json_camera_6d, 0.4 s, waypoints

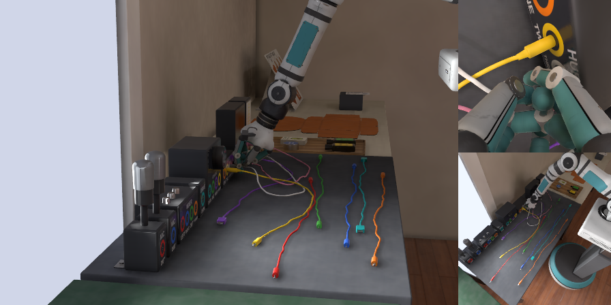R 34 48 2053, -45 85 27, -9 -35 93, 15, tips 0 18 122, -1 -7 142, 2 8 146, 16 -11 99, 23 8 77. Base. Camera 519, 0 -98 -21
{"arm": {"position": [0.034, 0.048, 2.053], "rotation": [-0.889, -0.395, -0.231, -0.089, -0.346, 0.934], "gripper": 0.015, "thumb": [0.000, 0.018, 0.122], "index": [-0.001, -0.007, 0.142], "middle": [0.002, 0.008, 0.146], "ring": [0.016, -0.011, 0.099], "little": [0.023, 0.008, 0.077]}, "base": [0.000, 0.000, 0.000]}

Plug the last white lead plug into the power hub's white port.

{"arm": {"position": [0.035, 0.045, 2.052], "rotation": [-0.885, -0.402, -0.234, -0.088, -0.349, 0.933], "gripper": 0.030, "thumb": [0.000, 0.032, 0.091], "index": [0.018, 0.004, 0.149], "middle": [0.005, -0.015, 0.133], "ring": [0.012, -0.017, 0.093], "little": [0.019, 0.006, 0.093]}, "base": [0.000, 0.000, 0.000]}
